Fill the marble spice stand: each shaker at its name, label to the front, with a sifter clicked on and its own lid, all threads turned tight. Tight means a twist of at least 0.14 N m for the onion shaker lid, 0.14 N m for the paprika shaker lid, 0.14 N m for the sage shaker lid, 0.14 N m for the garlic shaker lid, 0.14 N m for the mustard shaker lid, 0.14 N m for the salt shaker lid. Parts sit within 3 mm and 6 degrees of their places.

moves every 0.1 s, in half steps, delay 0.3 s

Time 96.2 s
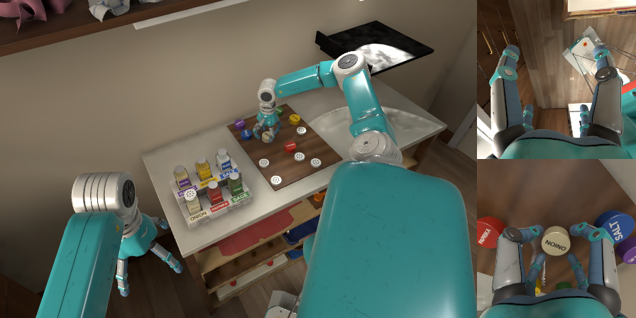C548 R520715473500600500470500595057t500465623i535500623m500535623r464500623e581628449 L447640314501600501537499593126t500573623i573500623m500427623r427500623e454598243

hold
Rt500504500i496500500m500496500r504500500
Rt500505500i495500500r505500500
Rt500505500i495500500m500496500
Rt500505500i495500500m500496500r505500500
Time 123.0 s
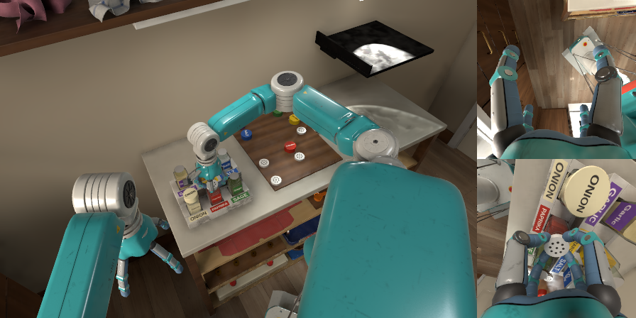C548 R470694395499600500489500599031t500479621i521500622m500524622r477500622e531633435 L447640314501600501537499593126t500573623i573500623m500427623r427500623e454598243

R500498500
hold
hold
hold
R502498500
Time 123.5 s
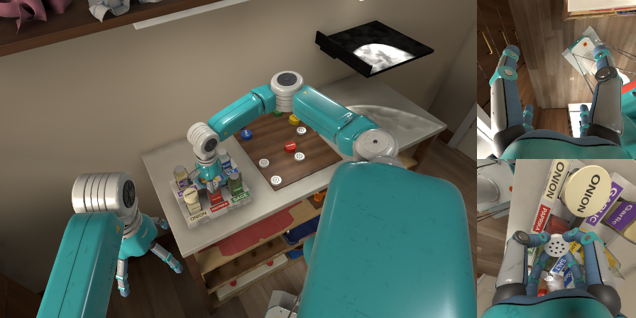C548 R470694395499600500489500599031t500480621i521500622m500524622r477500622e531633435 L447640314500600501537499593126t500573623i573500623m500427623r427500623e454598243

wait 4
Rt500520489i471500483m500470483r529500484
Rt500502499i497500499m500496499r504500499
Rt500499500i501500500m500501500r499500500
Rt500498500i502500500m500502500r498500500
Rt500498500i502500500m500502500r498500500
hold
hold
hold
R502490498t500496500i505500500m500504500r497500500
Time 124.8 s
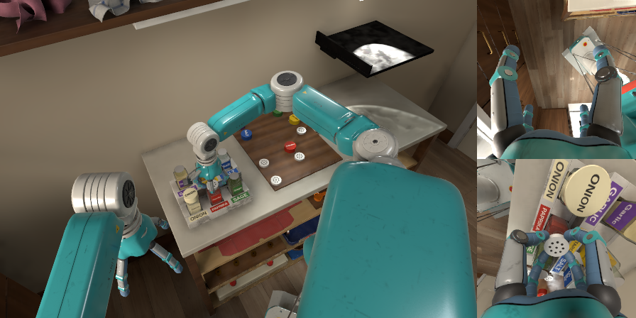C548 R470694395499600500489500599037t500476622i524500622m500527623r474500623e531633435 L447640314501600501537499593126t500573623i573500623m500427623r427500623e454598243

R504476499t500494500i506500500r496500500
R508458503t500491501i509500501m500507501r493500501
R515440510t500492501i508500501m500506501r493500501
R525436520500502498500m500505500
R540444532i503500500
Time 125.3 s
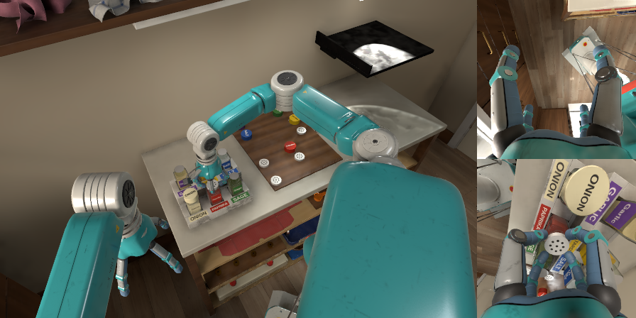C548 R470691396499600500489500599045t500471622i529500623m500530623r471500623e532631436 L447640314501600501537499593126t500573623i573500623m500427623r427500623e454598243

R554460544500504500500
R567476556500504500500m500501500
R580492564500504500500
R587506571500506500500
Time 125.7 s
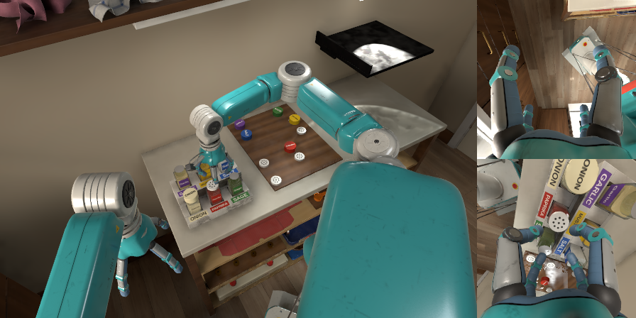C548 R476679401500600500490500600057t500465623i535500623m500535623r465500624e541625441 L447640314501600501537499593126t500573623i573500623m500427623r427500623e454598243

R592516576498506500500
R595526581498506498500
R597532583500506498500
R599536583500506500500
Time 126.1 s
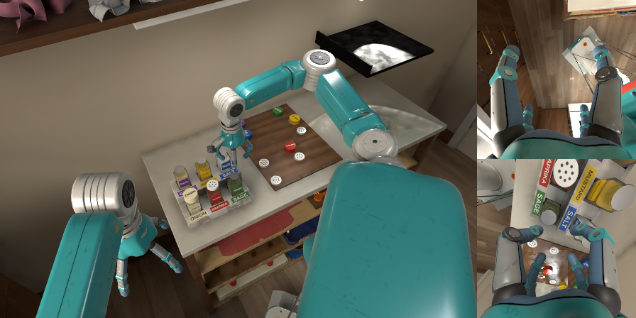C548 R493679416499600500494500600057t500465623i535500623m500535623r465500624e563622448 L447640314501600501537499593126t500573623i573500623m500427623r427500623e454598243

R599538581500506500500
R599542581500506500500
R595546581500506500500
R588550578500506500500
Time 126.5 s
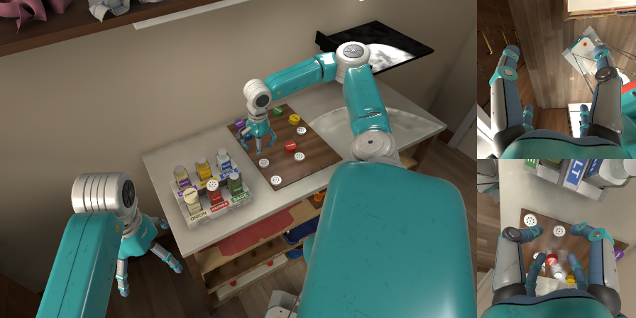C548 R514686434500600499499501600057t500465623i535500623m500535623r465500624e587618447 L447640314501600501537499593126t500573623i573500623m500427623r427500623e454598243

R577552566500506500500
R559550549
R539542534
R522530517
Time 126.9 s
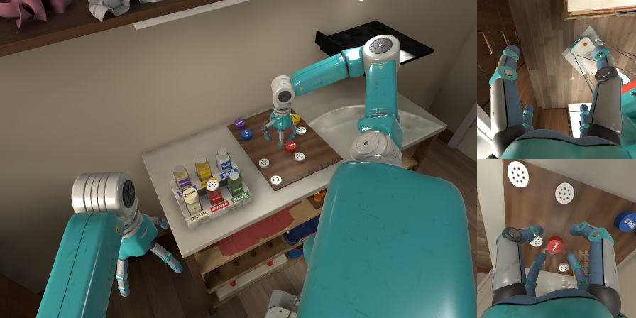C548 R533697451500600499503501600057t500465623i535500623m500535623r465500624e600613443 L447640314501600501537499593126t500573623i573500623m500427623r427500623e454598243

R509518505
R504508501
R502502500
R500500500
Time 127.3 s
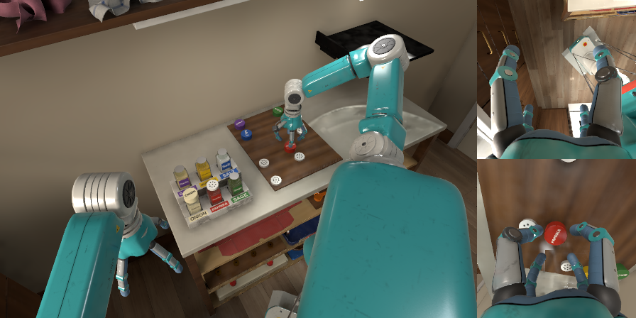C548 R540705457500600499504501600057t500465623i535500623m500535623r465500624e601613443 L447640314501600501537499593126t500573623i573500623m500427623r427500623e454598243

hold
hold
hold
hold
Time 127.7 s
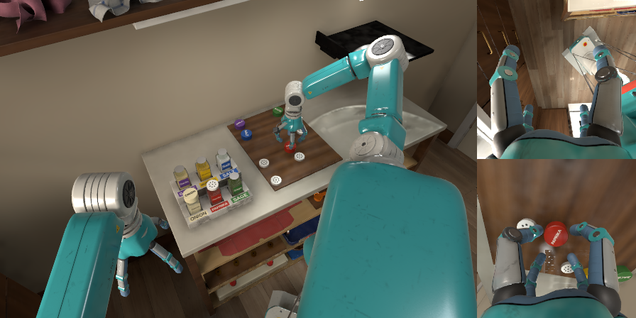C548 R541707458500600499504501600057t500465623i535500623m500535623r465500624e601614443 L447640314501600501537499593126t500573623i573500623m500427623r427500623e454598243

R502510500
R502524500502500500500
R504534501
R504534501
R502524500
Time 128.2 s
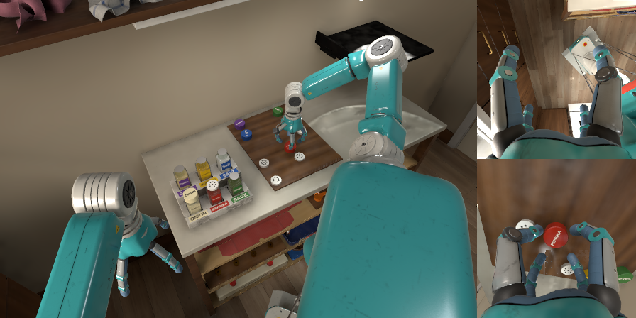C548 R541710458500600500504500600057t500465623i535500623m500535623r465500624e600615444 L447640314501600501537499593126t500573623i573500623m500427623r427500623e454598243

R500512500
R500504500
hold
hold
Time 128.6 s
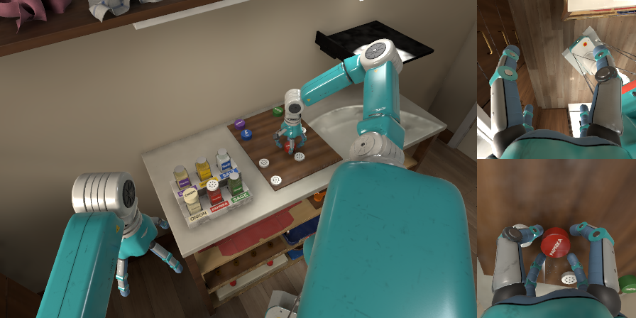C548 R541716458500600500504500600057t500465623i535500623m500535623r465500624e598618445 L447640314501600501537499593126t500573623i573500623m500427623r427500623e454598243

R502498498t500504500i496500500m500496500r505500500
Rt500505500i495500500m500495500r506500500
Ri495500500
Rt500505500i495500500m500495500r506500500
Rt500505500i495500500m500495500r506500500
